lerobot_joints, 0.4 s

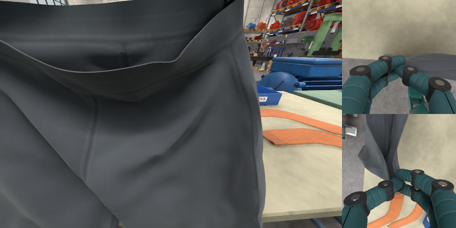R joints 120 60 -80 117 108 -85 68, 383 -87 332, 22 1 -98, 94 27 21, 0, tips 0 -2 141, 12 5 144, -12 5 144. L joints 115 85 -80 123 -71 88 -27, 380 241 333, 19 1 -98, 0 -100 -1, 0, tips 0 1 142, 12 1 143, -12 -5 146. Torso joints 484. Base. Head -4 27. Camera 199 -6 270, 89 -6 -45, -7 -100 0
{"right_j1.pos": 120.4, "right_j2.pos": 59.7, "right_j3.pos": -79.9, "right_j4.pos": 117.5, "right_j5.pos": 107.6, "right_j6.pos": -85.0, "right_j7.pos": 67.7, "right_grip.pos": 0, "right_thumb_x.pos": 0.0, "right_thumb_y.pos": -2.3, "right_thumb_z.pos": 141.0, "right_index_x.pos": 11.5, "right_index_y.pos": 4.9, "right_index_z.pos": 144.0, "right_middle_x.pos": -11.5, "right_middle_y.pos": 4.8, "right_middle_z.pos": 144.4, "left_j1.pos": 115.2, "left_j2.pos": 85.5, "left_j3.pos": -80.4, "left_j4.pos": 123.2, "left_j5.pos": -71.0, "left_j6.pos": 88.1, "left_j7.pos": -27.4, "left_grip.pos": 0, "left_thumb_x.pos": 0.0, "left_thumb_y.pos": 0.9, "left_thumb_z.pos": 142.4, "left_index_x.pos": 11.5, "left_index_y.pos": 1.0, "left_index_z.pos": 143.4, "left_middle_x.pos": -11.5, "left_middle_y.pos": -4.6, "left_middle_z.pos": 146.2, "t1.pos": 483.9, "forward.pos": 0.0, "left.pos": 0.0, "turn_left.pos": 0.0, "pan.pos": -4.0, "tilt.pos": 27.0}

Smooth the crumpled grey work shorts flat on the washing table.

{"right_j1.pos": 116.2, "right_j2.pos": 57.7, "right_j3.pos": -82.4, "right_j4.pos": 113.9, "right_j5.pos": 100.1, "right_j6.pos": -81.6, "right_j7.pos": 65.1, "right_grip.pos": 0, "right_thumb_x.pos": 0.0, "right_thumb_y.pos": 16.9, "right_thumb_z.pos": 128.4, "right_index_x.pos": 11.5, "right_index_y.pos": -12.6, "right_index_z.pos": 134.7, "right_middle_x.pos": -11.5, "right_middle_y.pos": -13.0, "right_middle_z.pos": 134.7, "left_j1.pos": 112.4, "left_j2.pos": 82.5, "left_j3.pos": -84.5, "left_j4.pos": 119.6, "left_j5.pos": -77.6, "left_j6.pos": 82.1, "left_j7.pos": -29.7, "left_grip.pos": 0, "left_thumb_x.pos": 0.0, "left_thumb_y.pos": -22.0, "left_thumb_z.pos": 126.4, "left_index_x.pos": 11.5, "left_index_y.pos": 15.9, "left_index_z.pos": 134.8, "left_middle_x.pos": -11.5, "left_middle_y.pos": 18.7, "left_middle_z.pos": 132.4, "t1.pos": 483.4, "forward.pos": 0.0, "left.pos": 0.0, "turn_left.pos": 0.0, "pan.pos": -4.0, "tilt.pos": 27.0}
